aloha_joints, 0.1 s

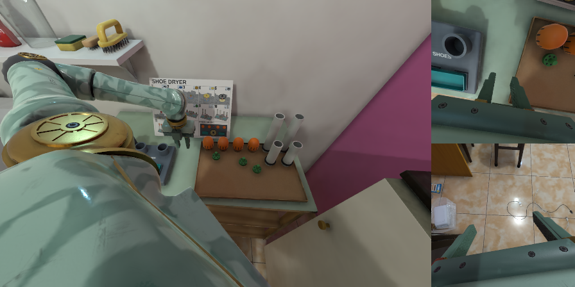R joints -22 -1 53 34 124 22 112, -203 -455 516, -41 -42 -81, -84 51 16, 110. L joints 80 102 -100 127 100 -81 95, 270 457 915, -1 0 -100, 71 -71 -1, 29. Torso joints 354. Base. Head 50 49. Camera 110 60 1388, 43 50 -75, 76 -65 0
[1.404, 1.772, -1.748, 2.209, 1.744, -1.409, 1.664, 0.27, -0.377, -0.012, 0.919, 0.593, 2.170, 0.391, 1.950, 1.00, 0.354, 0.000, 0.000, 0.000, 0.867, 0.851]

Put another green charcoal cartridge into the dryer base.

[1.385, 1.580, -1.734, 2.118, 1.731, -1.410, 1.728, 0.27, -0.377, -0.011, 0.919, 0.593, 2.170, 0.391, 1.950, 1.00, 0.354, 0.000, 0.000, 0.000, 0.867, 0.851]
